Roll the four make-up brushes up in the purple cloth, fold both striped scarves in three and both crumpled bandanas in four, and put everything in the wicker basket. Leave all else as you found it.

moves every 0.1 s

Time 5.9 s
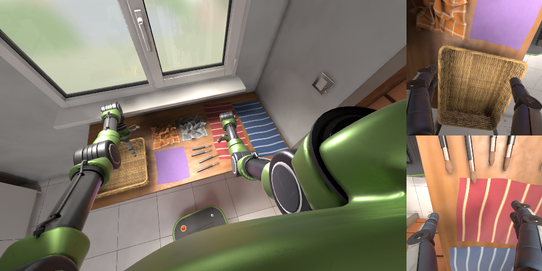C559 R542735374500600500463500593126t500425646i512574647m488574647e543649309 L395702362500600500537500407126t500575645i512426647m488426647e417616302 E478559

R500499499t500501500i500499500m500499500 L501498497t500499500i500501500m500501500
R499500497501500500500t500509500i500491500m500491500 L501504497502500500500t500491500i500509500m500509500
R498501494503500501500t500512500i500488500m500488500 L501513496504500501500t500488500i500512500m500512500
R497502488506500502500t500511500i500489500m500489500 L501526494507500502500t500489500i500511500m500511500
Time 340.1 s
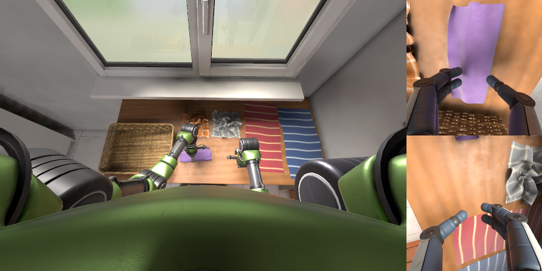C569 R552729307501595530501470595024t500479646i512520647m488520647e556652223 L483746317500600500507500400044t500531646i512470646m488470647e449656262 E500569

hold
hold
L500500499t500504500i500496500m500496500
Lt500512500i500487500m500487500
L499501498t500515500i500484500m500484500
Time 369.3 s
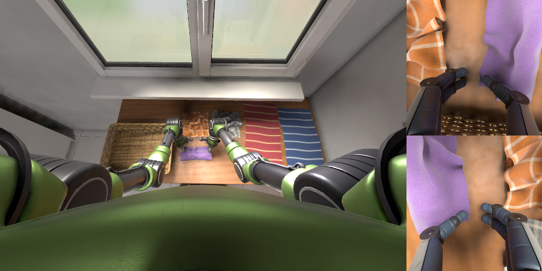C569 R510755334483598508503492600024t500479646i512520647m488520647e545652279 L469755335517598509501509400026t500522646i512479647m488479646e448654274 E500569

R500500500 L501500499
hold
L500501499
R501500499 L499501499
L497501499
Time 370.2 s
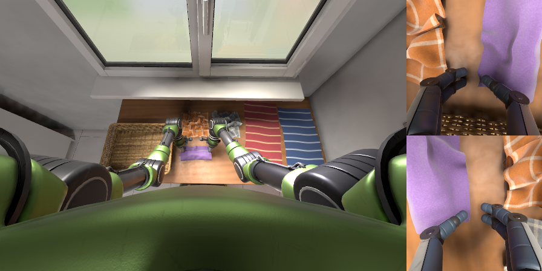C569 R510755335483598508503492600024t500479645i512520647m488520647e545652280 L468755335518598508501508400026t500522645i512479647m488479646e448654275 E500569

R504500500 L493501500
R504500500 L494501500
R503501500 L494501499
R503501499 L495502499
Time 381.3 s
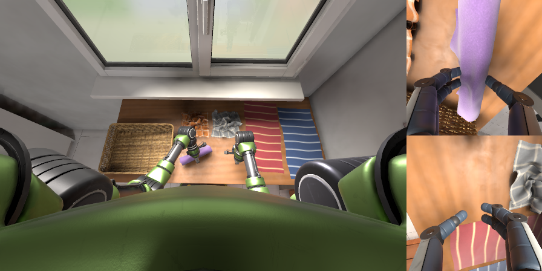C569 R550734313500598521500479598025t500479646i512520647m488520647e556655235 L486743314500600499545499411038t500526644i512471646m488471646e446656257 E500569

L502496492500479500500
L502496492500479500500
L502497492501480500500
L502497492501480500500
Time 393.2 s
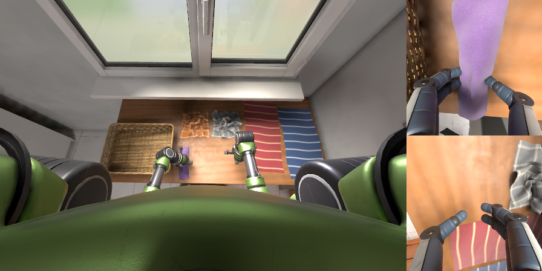C568 R550734313500598521500479598025t500479646i512520647m488520647e556655235 L468755303500600499600500499038t500526644i512471646m488471646e442653230 E500569

L500502500
L500502500
hold
hold
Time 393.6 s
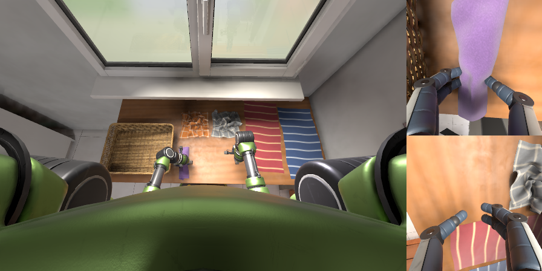C568 R550734313500598521500479598025t500479646i512520647m488520647e556655235 L468755303500600500600500499038t500526644i512471646m488471646e442654231 E500569

hold
hold
Lt500479493i500519495m500518495
Lt500492498i500508498m500508498
Lt500506501i500496500m500497500
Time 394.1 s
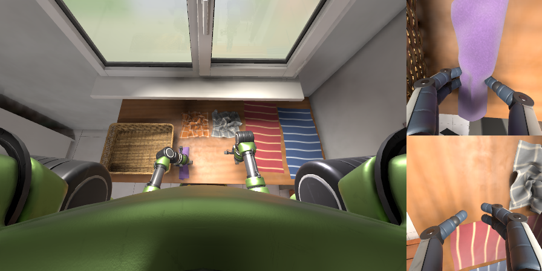C568 R550734313500598521500479598025t500479646i512520647m488520647e556655235 L468755303500600500600500499039t500527644i512471646m488471646e442654231 E500569

Lt500510501i500493500m500493500
L500501499t500511501i500493500m500493500
hold
Lt500502500i500498500m500498500
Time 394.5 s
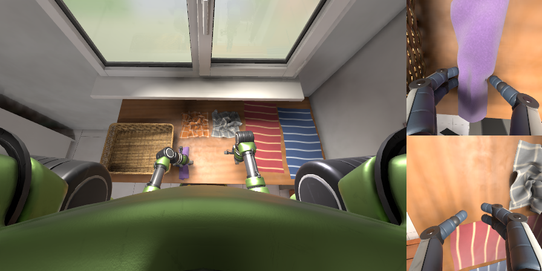C569 R550734313500598521500479598025t500479646i512520647m488520647e556655235 L468755303500600499600500499056t500538646i512464646m488464646e442654231 E500569

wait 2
L501500499
hold
L502500499
hold
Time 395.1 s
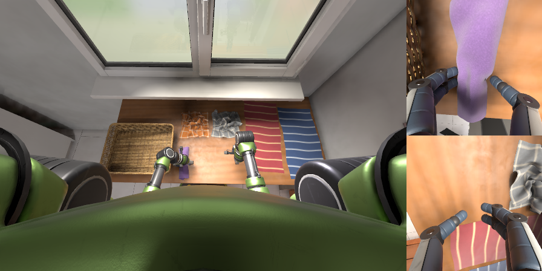C568 R550734313500598521500479598025t500479646i512520647m488520647e557655235 L468755303500600499600500499057t500537645i512464646m488464646e442654231 E500569

hold
L500499500
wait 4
L500496499
L500491499
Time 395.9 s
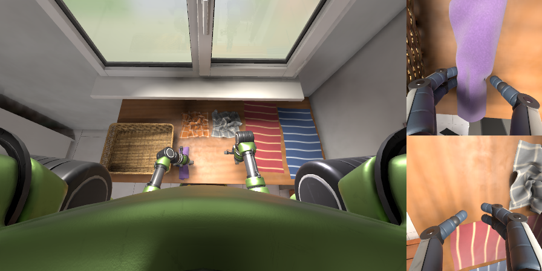C568 R550734313500598521500479598025t500479646i512520647m488520647e556655235 L468755303500600499600500499057t500537645i512464646m488464646e442654231 E500569

L501484499
L501478500500501500500
L502475500500502500500
L503475501500503500500
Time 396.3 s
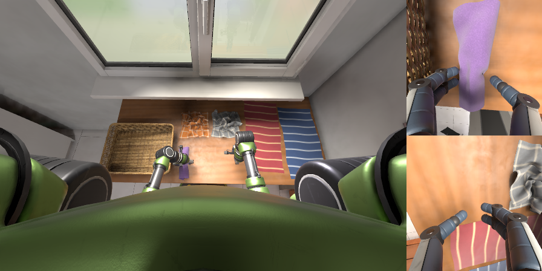C568 R550734313500598521500479598025t500479646i512520647m488520647e557655235 L468750303500600500600500499057t500537645i512464646m488464646e441653228 E500569

L503479501
L503484501500502500500
L502490500
hold
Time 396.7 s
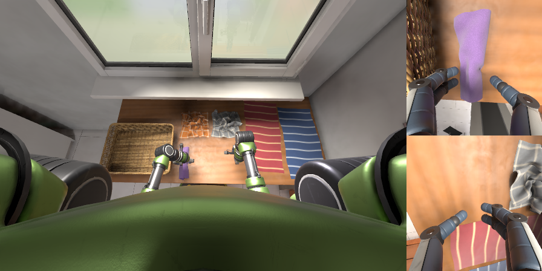C568 R550734313500598521500479598025t500479646i512520647m488520647e556655235 L470743303500600500600500496057t500537645i512464646m488464646e441652226 E500569

hold
hold
L500500500
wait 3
L501500500
hold
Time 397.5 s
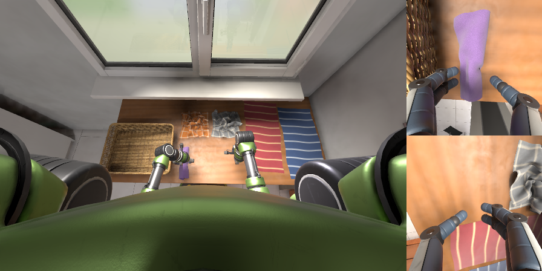C568 R550734313500598521500479598025t500479646i512520647m488520647e556655235 L470742303500600500600500496057t500537645i512464646m488464646e441652226 E500569

hold
hold
hold
B499496500
B496490500
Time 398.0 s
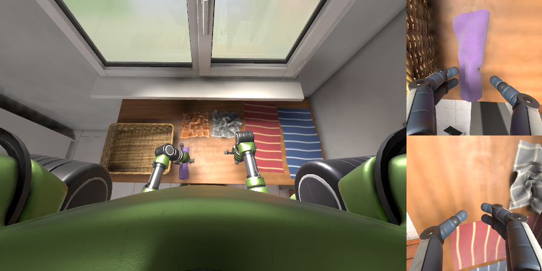C569 R550734313500598521500479598025t500479646i512520647m488520647e557655235 L470742303500600500600500496057t500537645i512464646m488464646e441652226 E500569

B494482500
R503500498 B492475500
B489468500
L502499499 B486462500
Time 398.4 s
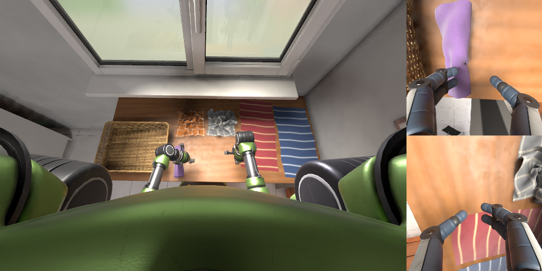C569 R551734312501598521500479598025t500479646i512520647m488520647e560655234 L471742303500600499600500496057t500537645i512464646m488464646e444652225 E500569

B485456500
B484450500
B482446500
B480442501
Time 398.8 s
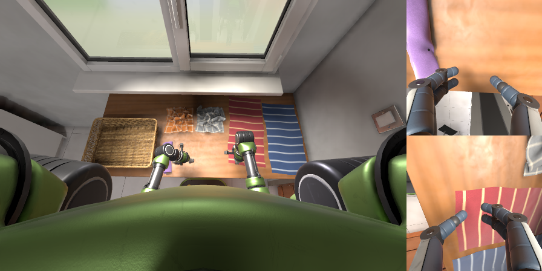C569 R550734313501598521500479598025t500479646i512520647m488520647e557655235 L470742303500600499600500496057t500537645i512464646m488464646e441652226 E500569

B479439501
B478436500
B477434500
B477433500
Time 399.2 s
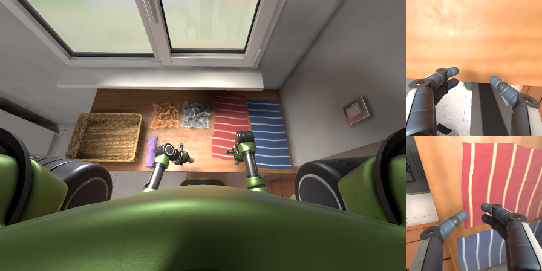C569 R550734313500598521500479598025t500479646i512520647m488520647e557655235 L470742303500600500600500496057t500537645i512464646m488464646e441652226 E500569

B478433500
B478434500
B478436500
B479438500
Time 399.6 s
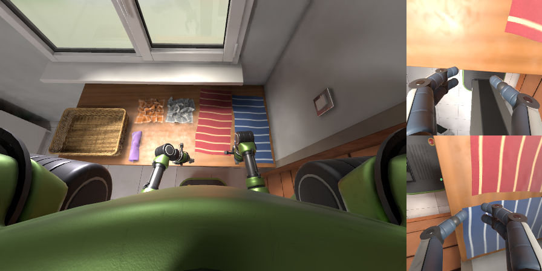C568 R550734313500598521500479598025t500479646i512520647m488520647e560655234 L469742304499600500600500496057t500537645i512464646m488464646e444652225 E500569

B480441501
B481446501
B483450500
B485455500
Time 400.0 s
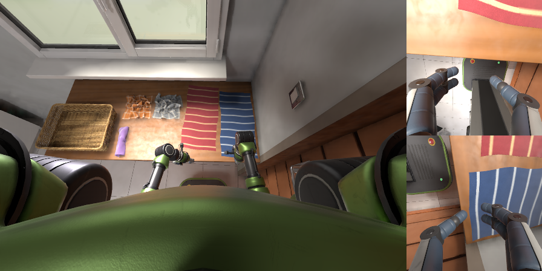C568 R550734313500598521500479598025t500479646i512520647m488520647e556655235 L469742304499600500600501496057t500537645i512464646m488464646e440652227 E500569

B487461500
B489468500
B491474500
B493481500
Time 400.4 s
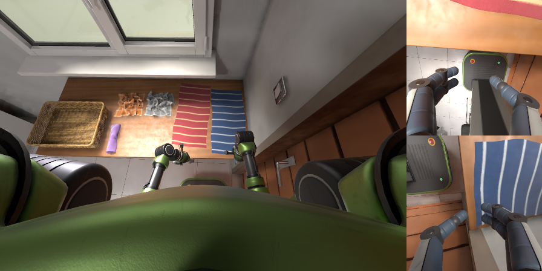C568 R549735313500598521500479598025t500479646i512520647m488520647e555655235 L469742304499600500600501496057t500537645i512464646m488464646e439652226 E500569

B496488500
hold
hold
hold
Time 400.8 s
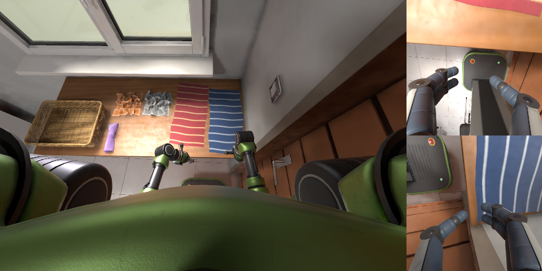C568 R549734313500598521500479598025t500479646i512520647m488520647e556655235 L469742304499600500600501496057t500537645i512464646m488464646e440652226 E500569

R499502500 L499502500
R501507499e500507500 L501507499e500507500
R501513499e500513500 L501512499e500513500
R501514499e500516499 L501514499e500516499
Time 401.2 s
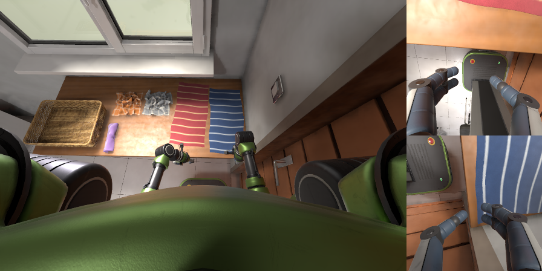C568 R550735313500598521500479598025t500479646i512520647m488520647e557655235 L470743304500600500600500496057t500537645i512464646m488464646e441652226 E500569

hold
hold
hold
hold
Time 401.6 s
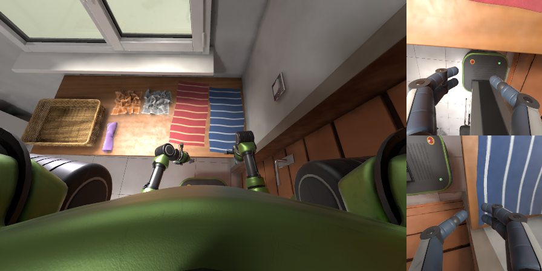C569 R550734313500598521500479598025t500479646i512520647m488520647e557655235 L470742303500600500600500496057t500537645i512464646m488464646e441652226 E500569

hold
R496500502 L498499502500503500500t500496500i500504500m500504500
R490500504 L496499506500507500500t500488500i500512500m500512500
R482501508499501500500 L492498511501512500500t500488500m500512500
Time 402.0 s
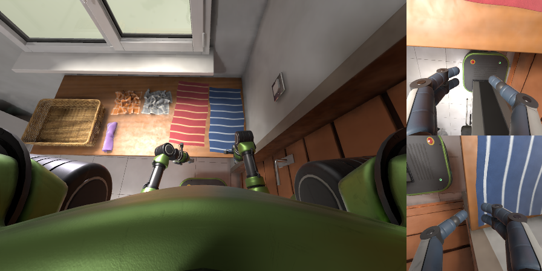C568 R549734314500598521500479598025t500479646i512520647m488520647e557655236 L469742304500600500600500493049t500533646i512468647m488467647e441653227 E500569

R475501511498501500500 L489497515501516500500t500488500i500512500m500512500
R471501515498501501500 L487497517501519500500t500496499i500503499m500503499
R468501516498501501500 L486496519501521501500t500488497i500509498m500509498
R468502516498501501500 L486497519501522501500t500497500i500502500m500502500
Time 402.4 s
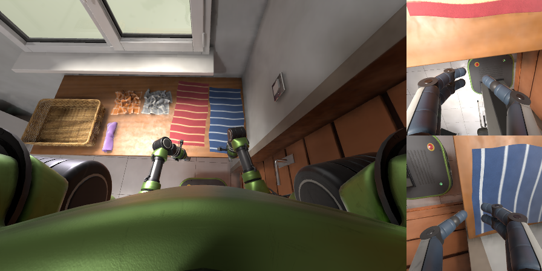C568 R541735317501598520501480598025t500479646i512520647m488520647e557656243 L466741309500600501597500475029t500523645i512477646m488477646e443654234 E500569

R469502514497501501500 L486497519501522501500t500489497i500508498m500509498
R470502514 L486497520501522500500t500503501i500499501m500500501
R471502514498501501500 L487498519500522500500i500499501m500499501
R471502513498501500500 L488498519500522501500t500506502
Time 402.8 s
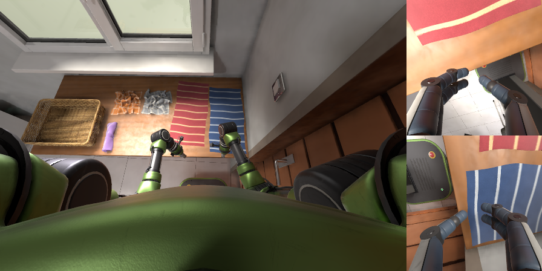C569 R529736323500599517503483599025t500479646i512520647m488520647e555656252 L461740317500600503585501448020t500518644i512481646m488482646e445656243 E500569

R472502512498502501500 L488499518501522501500
R474503511498501501500 L488499518501523501500
R475503511498501501500 L489499518501523501500
R476503510498501500500 L490500518500522501500
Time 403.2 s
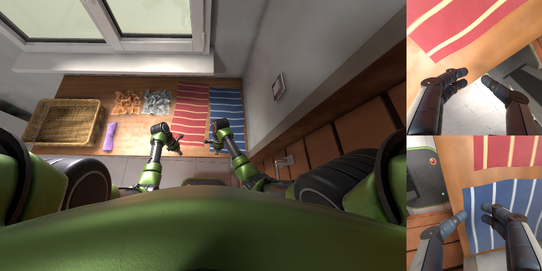C569 R520737327500599514504486599025t500479646i512520647m488520647e552656260 L456740323500600504568503427023t500521645i512480646m488481646e445656252 E500569

R476503510498501500500 L490500518500522501500
R477504509498501501500 L490500518500522501500
R477504510498501501500 L490501517501522501500
R478505509498501501500 L491502517501522501500
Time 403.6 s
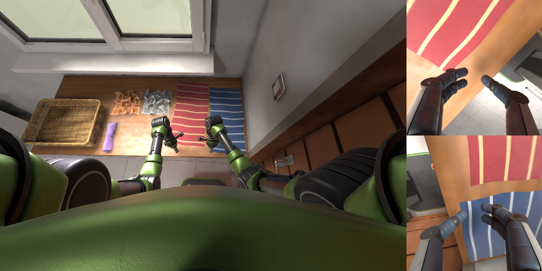C569 R512739331500599512506488599025t500479646i512520647m488520647e548655267 L453741329500600504547504412024t500521645i512480646m488481646e445656261 E500569

R478505509498501500500 L491502516500523501500
R480506508498501500500 L492502517500523502500
R480506508498500500500 L492503517500522502500
R481506508498501501500 L492504517501522501500
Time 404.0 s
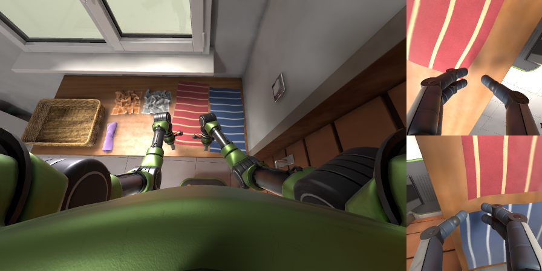C569 R506740334501600509507491599025t500479646i512520647m488520647e543653275 L450742335500600504525504403024t500521645i512480646m488481646e445655269 E500569

R482506507498501501500 L492504516501522501500
R483506506498501501500 L493503516501522501500
R485506505498500500500 L494503514500520501500
R488505504 L495503511500516501500
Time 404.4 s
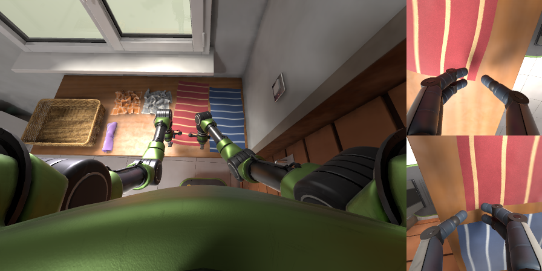C569 R499743336500600506508494600025t500479646i512520647m488520647e539650282 L447743341500600505496505400024t500521645i512480646m488481646e446653276 E500569

R492504502499500500500 L497502508500512501500
R495502501 L498501504
R498500500
hold
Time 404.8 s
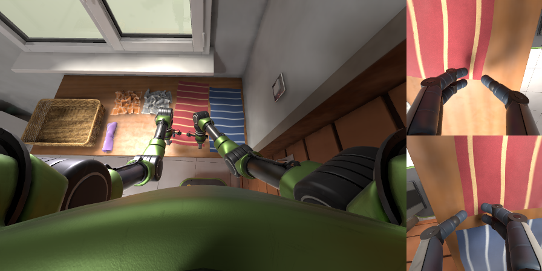C569 R496744337500600506508494600025t500479646i512520647m488520647e536649285 L446744343500600505486505401024t500521645i512480646m488481646e446653278 E500569

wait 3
L501500499
R501499499
L501499498
hold
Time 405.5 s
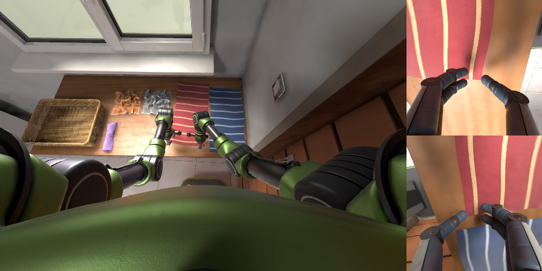C569 R496744337500600505508495600025t500479646i512520647m488520647e536649285 L446744343500600505486505401024t500521645i512480646m488481646e446653279 E500569

L501499499
R501500499
hold
L500500499500501500500
R500502499498500500500 L500502499499501500500
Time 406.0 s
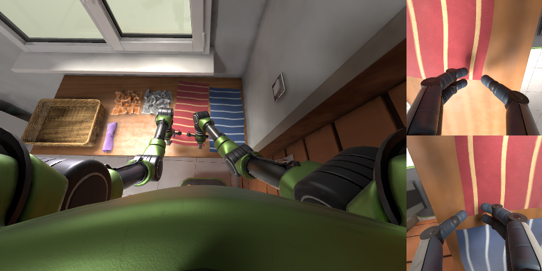C569 R497744337500600505508495600025t500479646i512520647m488520647e537649285 L447744343500600505486505401024t500521645i512480646m488481646e446653279 E500569

R499506498497500500500 L500505499498500500500
R498511497495500500500 L501510499495500500500
R498514497494500500500 L501514498494500500500
R498513497494500500500 L500514499494500500500
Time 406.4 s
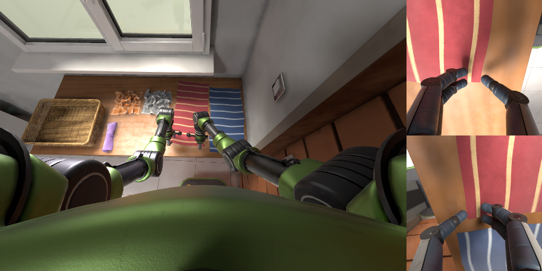C569 R496748337500600500508500600025t500479646i512520647m488520647e533646291 L447747343500600500485500401024t500521645i512480646m488481646e446651284 E500569

R498510497495500500500 L500511499495500500500
R499506497 L500506499
hold
hold
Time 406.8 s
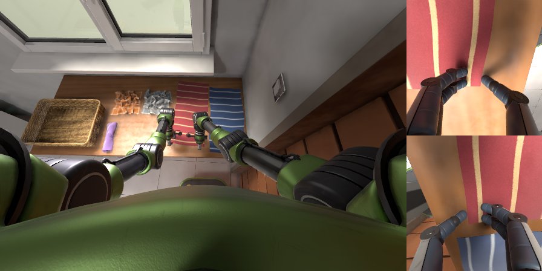C569 R495751336500600496507504600024t500479646i512520647m488520647e530641297 L447751342500600496485496401024t500521645i512480646m488480646e446649289 E500569

hold
R501499498
hold
hold
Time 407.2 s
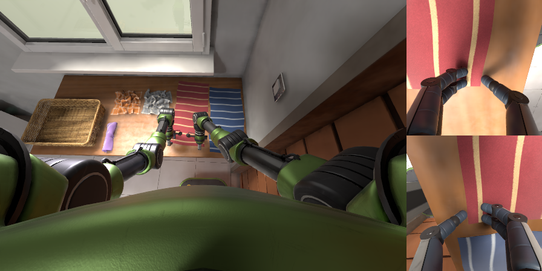C569 R495751336500600496507504600024t500479646i512520647m488520647e530641297 L447751343500600496485496401024t500521645i512480646m488480646e446649290 E500569

Ri500500499
R501500498
L501501498
R501501499 L501502498
R501502499i500500501 L501503499
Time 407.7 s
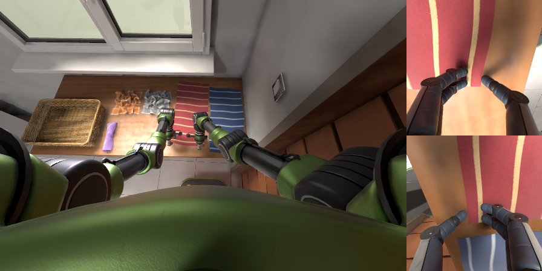C569 R495751336500600496507504600024t500479646i512520646m488520646e530641297 L447751343500600496485496401023t500521645i512480646m488481646e446649290 E500569

hold
Lm500499501
L500502498m500498501
Rm500502501 Li500498501
hold
Ri500502501 Lm500497502
Rm500503501
Li500497501m500496502
Rt500506499i500498501m500498501 Lt500496500i500502501m500501501
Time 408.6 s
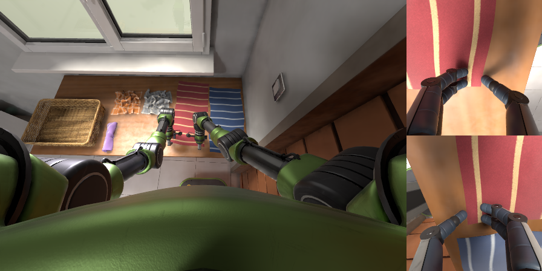C569 R495751336500600497508503600023t500479646i512519646m488519646e529640298 L446751343500600497485497401023t500521645i512481646m488481646e446649290 E500569

Ri500496501m500497501 Li500504501m500503501
R501500497t500506500m500496501 L500501498t500495500m500504500
Rt500505500i500496500m500496500 Lt500495500i500505500m500504500
Rt500505500i500495500m500495500 Lt500495500i500505500m500504500
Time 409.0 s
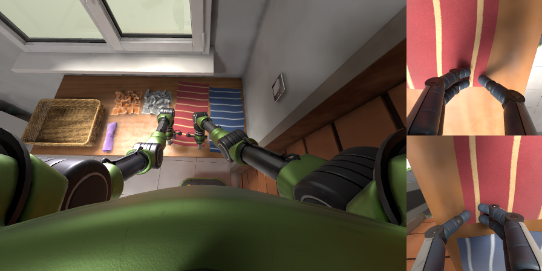C569 R495751336500600497508503600011t500486646i512515646m488514646e529641297 L446751343500600497485497401012t500515645i512486646m488486646e446649290 E500569

Rt500505500i500495500m500495500 Lt500495500i500505500m500504500
Rt500505500i500496500 Lt500495500i500504500m500503501
R501501498t500505500i500496500m500496500 L501502497t500495500i500504500m500503501
Rt500505500i500495500m500496500 Lt500495500i500504500m500504500
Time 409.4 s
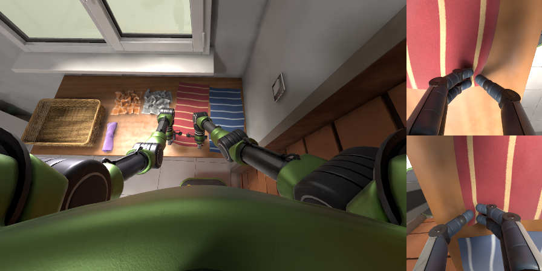C569 R495751336500600496507504600003t500491646i512511647m488509646e529641298 L447751343500600496485496401003t500510646i512491646m488489646e446649290 E500569

Rt500506500m500495500 Lt500495500i500504500m500504500
Rt500501499i500495500m500495500 L500502498t500495500i500504500m500504500
Rt500500499i500494500m500495500 Lt500499500i500505500m500505500
R501501499i500495500m500494500 L500502499t500500499i500505500m500505500
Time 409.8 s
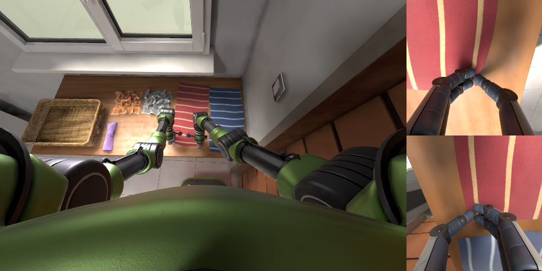C569 R495751336500600496507504600000t500491646i512506647m488505647e529640299 L447751343500600496485496401000t500508646i512494647m488493647e446649290 E500569

Ri500494500m500494500 Li500506499m500505500
Rt500505498i500497498m500497498 Lm500505500
Rt500514494i500492495m500491495 Li500504500m500505500
Rt500521489i500487492m500486492 Lt500492497i500505498m500505498
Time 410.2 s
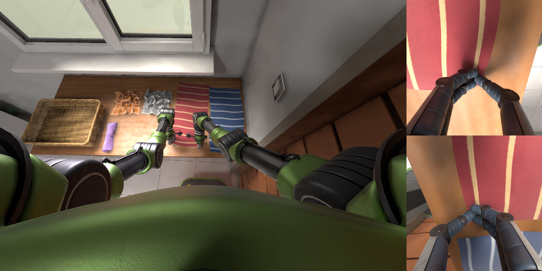C569 R495751336500600496507504600000t500493645i512502645m488503646e529641298 L447751343500600496485496401000t500509646i512498647m488498646e446649290 E500569

Rt500521489i500486493m500484492 L500501497t500484493i500511495m500509495
Lt500478488i500516491m500514492
R501501498
L500501499
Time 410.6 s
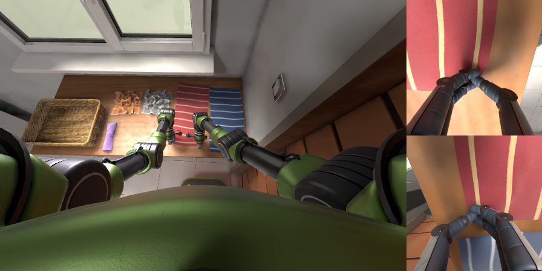C569 R495751336500600496507504600000t500497643i512500645m488503646e529640298 L447751343500600496485496401000t500504643i512500646m488499645e446649290 E500569

L500501499
hold
R501502498 L500502499
hold
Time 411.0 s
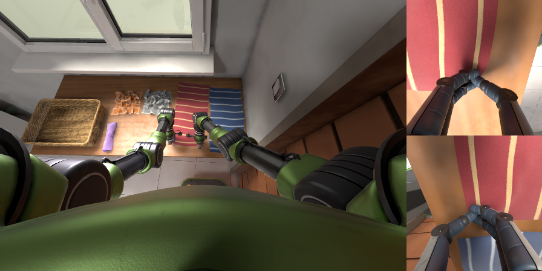C569 R495751336500600496507504600000t500497643i512500645m488503646e529640298 L447751343500600496485496401000t500504643i512500645m488500645e446649291 E500569

R501501498
hold
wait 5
R501502498
hold
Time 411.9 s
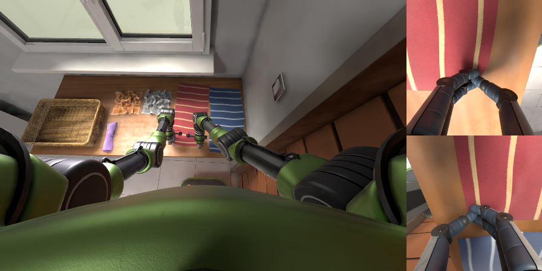C569 R495751336501600496507504600000t500497643i512500645m488503646e529640299 L447751343500600496485496401000t500504643i512500645m488500645e446648291 E500569

hold
R501501498
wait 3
R501499497500501501500 L500499497
R502496497501501501500 L500497496501500501500
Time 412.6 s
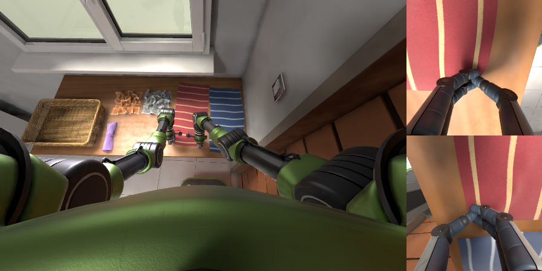C569 R495751336500600496508504600000t500497643i512500645m488502646e529640298 L447751343500600496485496401000t500504643i512500645m488500645e446648290 E500569

R502493496 L499493495502499501500
R502489495503500501500t500516491 L500488495503499501500
R501488495 L500488495503499500500
R501490495503500500500 L500489495503499500500
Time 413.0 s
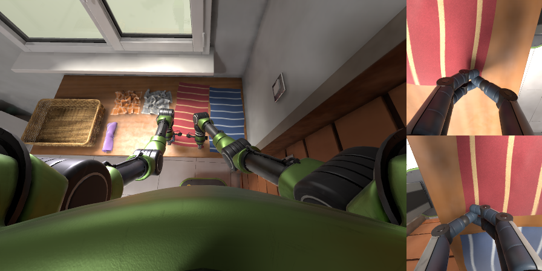C569 R495748334499600499508501600000t500497643i512501645m488501645e534646290 L446748341500600499486499401000t500503643i512500645m488500645e446651284 E500569

R500493497
Lt500484491i500511493m500512494
Rt500515492i500488494m500488494
hold
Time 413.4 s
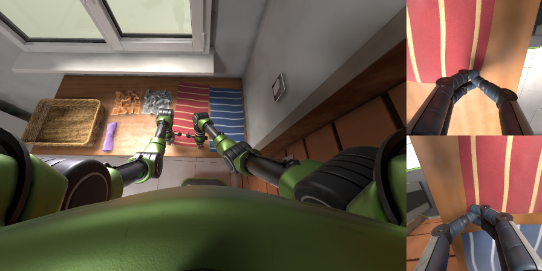C569 R495747334500600500508500600000t500497643i512501645m488501645e535647287 L446747341500600500487500401000t500503643i512500645m488500645e446652281 E500569

Lt500489495i500508496m500508496
Rt500509495i500493496m500492496 L501499499t500495498i500503499m500503499
Rt500503498i500498499m500497498 Lt500501501i500498501m500498501
Rt500498500i500502500m500501500 Lt500501500
